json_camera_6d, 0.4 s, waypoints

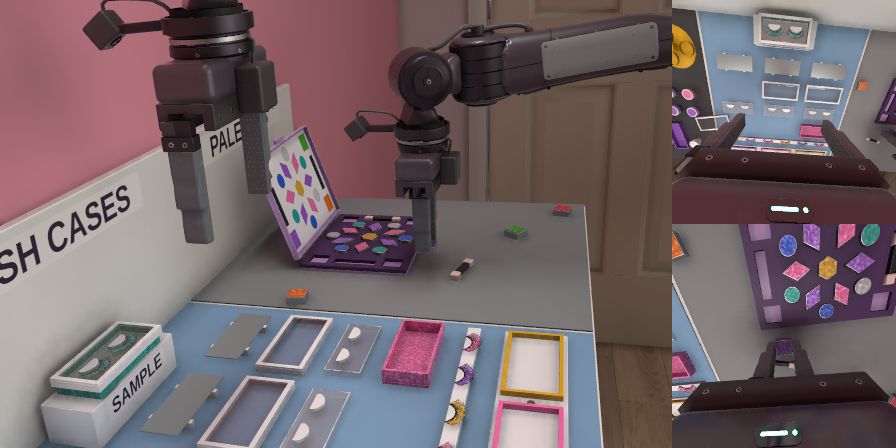R 117 17 937, 8 94 34, 31 -35 88, 23. L -87 -19 597, 7 93 35, 29 -35 89, 110. Base. Camera 391, -7 -94 -35
{"right": {"position": [0.117, 0.017, 0.937], "rotation": [-0.947, -0.040, 0.318, 0.311, -0.351, 0.883], "gripper": 0.023}, "left": {"position": [-0.087, -0.019, 0.597], "rotation": [-0.956, -0.035, 0.292, 0.285, -0.353, 0.891], "gripper": 0.110}, "base": [0.000, 0.000, 0.000]}

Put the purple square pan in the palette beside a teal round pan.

{"right": {"position": [0.073, 0.025, 0.941], "rotation": [-0.957, -0.038, 0.287, 0.282, -0.352, 0.892], "gripper": 0.017}, "left": {"position": [-0.087, -0.019, 0.596], "rotation": [-0.956, -0.036, 0.292, 0.285, -0.352, 0.891], "gripper": 0.110}, "base": [0.000, 0.000, 0.000]}
